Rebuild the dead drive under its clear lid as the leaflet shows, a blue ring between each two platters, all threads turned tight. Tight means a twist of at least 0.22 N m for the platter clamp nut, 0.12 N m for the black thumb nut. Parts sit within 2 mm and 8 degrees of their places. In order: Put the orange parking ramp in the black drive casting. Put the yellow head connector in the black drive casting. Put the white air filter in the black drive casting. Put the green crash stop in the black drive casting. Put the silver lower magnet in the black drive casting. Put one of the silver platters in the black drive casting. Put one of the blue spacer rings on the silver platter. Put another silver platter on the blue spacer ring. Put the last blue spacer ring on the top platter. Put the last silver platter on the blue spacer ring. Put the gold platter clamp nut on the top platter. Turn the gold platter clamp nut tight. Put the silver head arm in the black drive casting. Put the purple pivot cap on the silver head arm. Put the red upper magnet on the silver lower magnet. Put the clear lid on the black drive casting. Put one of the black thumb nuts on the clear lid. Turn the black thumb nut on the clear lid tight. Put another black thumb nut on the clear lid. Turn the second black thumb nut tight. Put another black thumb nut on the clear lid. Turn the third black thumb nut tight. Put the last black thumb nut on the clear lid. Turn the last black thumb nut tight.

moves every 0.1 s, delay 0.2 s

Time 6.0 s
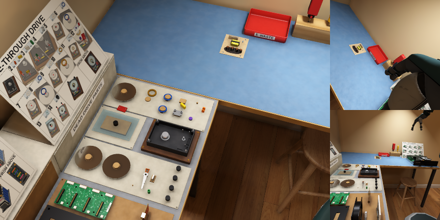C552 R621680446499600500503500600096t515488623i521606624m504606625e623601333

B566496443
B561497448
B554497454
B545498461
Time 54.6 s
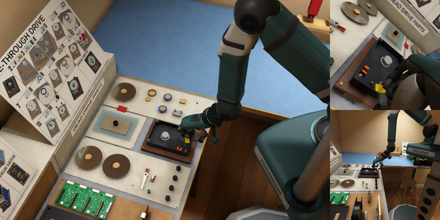C552 R520778435502600499412502547004t518533607i518561608m506543573e546637425

hold
R500496501
R500493501
R500491500
R500491500
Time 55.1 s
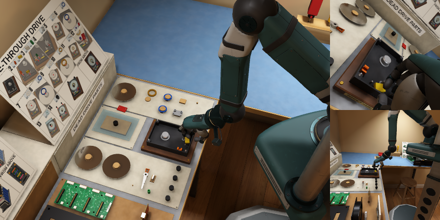C552 R520778435501600499412501548004t518533607i518561608m506543574e547636424

R500494500
hold
hold
hold
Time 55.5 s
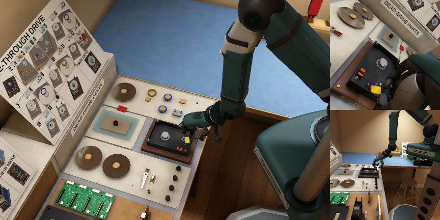C552 R520775435501600499412501547004t518533607i518561608m506543574e548634424

Rt500499501i499501502
Rt500493508i497510510
Rt500478517i497526517
Rt501464516i497536513
Rt499466508i500530504
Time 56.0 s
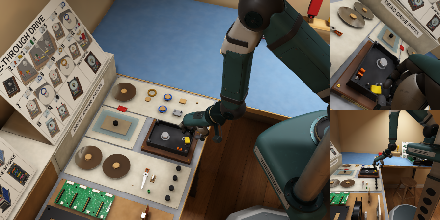C552 R520775435501600499412501547018t518525616i515573620m506543574e548634424

Rt497476500i501516498
Ri501508498
hold
hold
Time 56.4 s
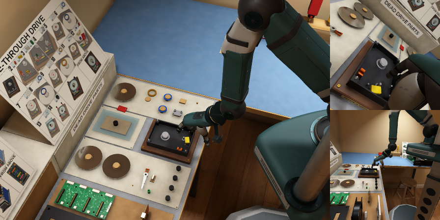C552 R520775435501600499412502547069t516490624i515604624m506543574e548634424

Rt500499500
R501499501501498499500t500516501i500488502
R503499504504495499500t500516501
R504499507507493498500t500512501i500487501
R505499508508491498500t500505500i500489500
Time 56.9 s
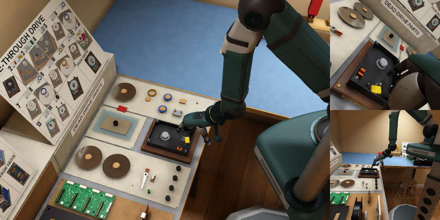C552 R520775435502600501411502546062t515494624i515599625m506543574e549634424

R505503507507491498500t500501499i500489500
R504509505506494498500t500501498i500489500
R502513503503496499500t500508499i500490500
R501513501t500509500i500496500
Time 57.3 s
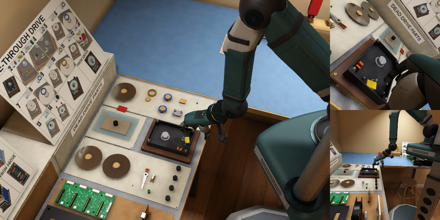C552 R522775438504599511406500535045t515504625i515584626m506543574e548635426

R501509499t500510500i500496500
R501504497t501500500i500497500
R502501496t500502500i500493499m500500498
R503500495t500503500i500499500m500500501
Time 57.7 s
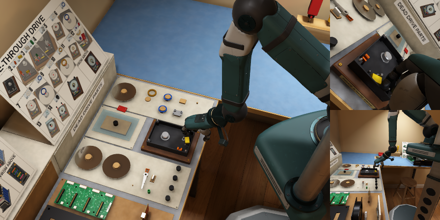C552 R522780439505599513406500533032t515514625i515577626m506543574e546639427

R502497497m500500501
R501492499t500505500
R497488499499500500500t500503500
R493487495498500501500
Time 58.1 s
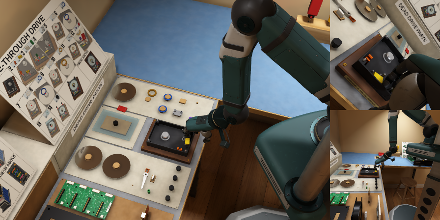C552 R523779437504599513406500533028t515516625i515575626m506543574e546638426

R489491492497500501500
R487496490497500501500
R489499492
hold
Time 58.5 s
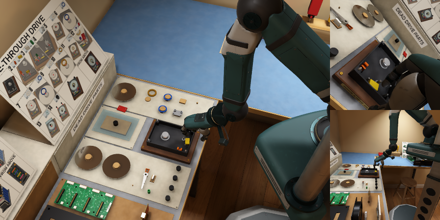C552 R520775435504599510406500533026t515518625i515575626m506543574e548634422

hold
hold
R499504499501500504500t500505500i500494500
R497508498503500508500
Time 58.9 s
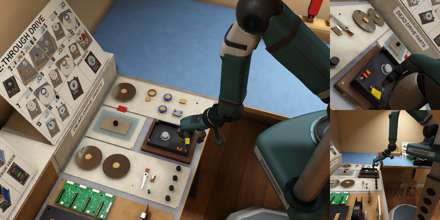C552 R518775433503600509406500533026t515518625i515575626m506543574e547634422

R497511498504500509500t500505500i500494500
R497511499503500508500t500501499i500497499
R499510499502500505500t500505499i500494499m500500498
R501509499t500503500i500499500m500501500
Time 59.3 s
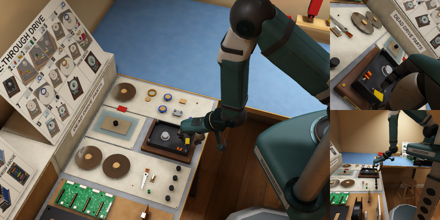C552 R516778433494599513406490533018t516523625i515569626m506543574e542642423

R503505499t500503500i500497500m500500499
R504502500t500504499i500496499m500500497
R504500501t499500500i499501500m500500501
R504500501501500500500
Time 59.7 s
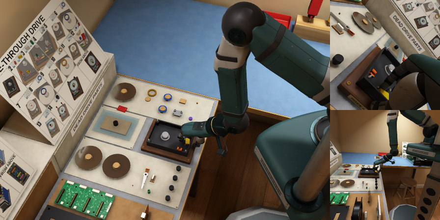C552 R517781433491599514406486533013t516526624i516566625m506543573e541645424

R501500501i500503501m500500502
R497500501500500500500i500502500
hold
hold
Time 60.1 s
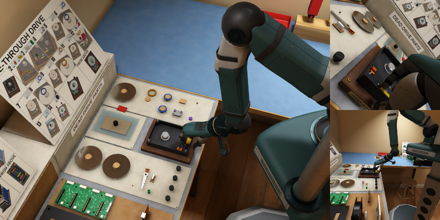C552 R518781433490598515406486533014t515526624i515567626m506543574e541645424

hold
R499500501t500505500i500497500
R499500502i500496500
hold
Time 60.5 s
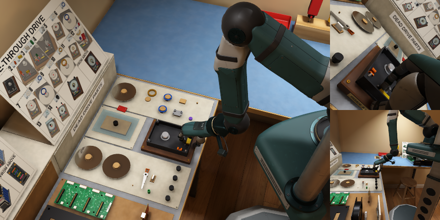C552 R517781433490598514407486533013t515527624i515567625m506543574e541645424

Rt500504500i500496500
Rt500504500i500496500
Rt500499500i500496500
Ri500495500
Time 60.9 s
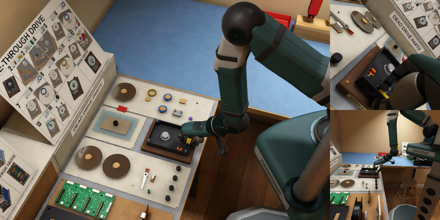C552 R517781433490598515407486533006t515532625i516563625m506543574e541645424

Rt500504499i500497499
R500500501t500507498i500495498m500500497
R501498501
R500497500t500506499i501495499m500500497
R500496500m500500497
R500496500m500500497
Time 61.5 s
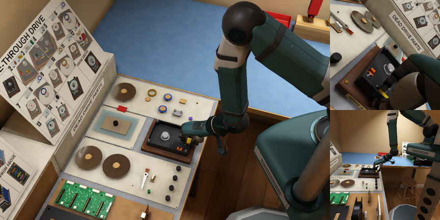C552 R517781434491598515407486533005t515532624i515561625m506544572e541644424

R501496500m500500497
R501496500m500500497
R500496500
R500497500
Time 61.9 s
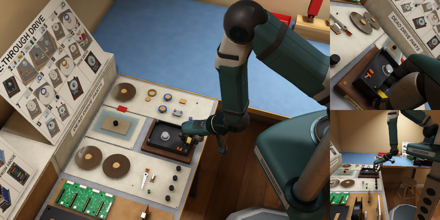C552 R517779434490598515407486533005t515532625i516561626m507544568e542643424

R500498500
hold
R500500500t501506498
hold
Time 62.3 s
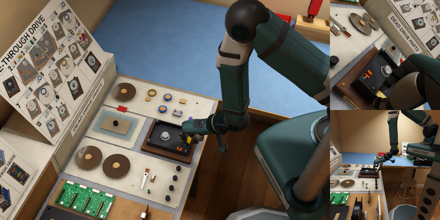C552 R517778434490598515407486533005t515532625i516560625m507544567e542642424

hold
hold
hold
Rt501506499
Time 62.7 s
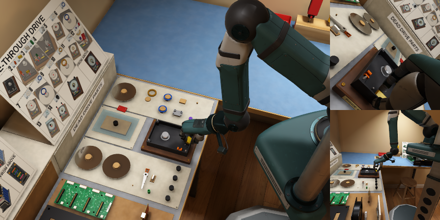C552 R517778434490598515407486533005t515532624i516560625m507544567e542642424

hold
hold
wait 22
Ri500497498
hold
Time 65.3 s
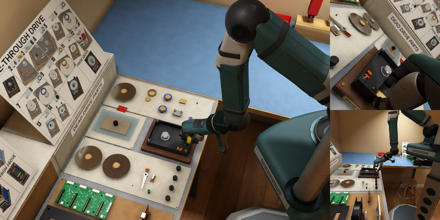C552 R517778434490598515407486533005t515532625i516560625m507544567e542642424

Ri500497499
hold
hold
Rt502506498
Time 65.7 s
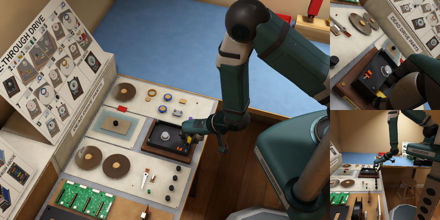C552 R517778433491598515407486533005t515533625i516561625m507544566e542642424

hold
hold
hold
Rt501506499
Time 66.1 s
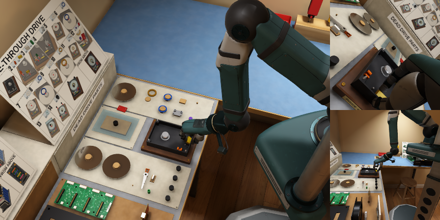C552 R517778433491598515407486533005t516533624i516561625m507544566e542642424

hold
hold
hold
Rt501506498
hold
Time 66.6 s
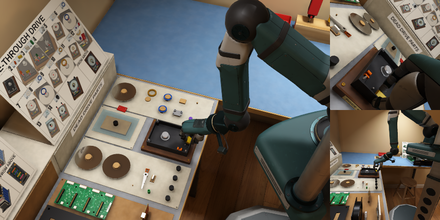C552 R517778433491598515407486533005t515533625i516561625m507544566e542642424

hold
R500500500501500502500
R501499500502500504500
R502499500502500505500
R502499500503500506500
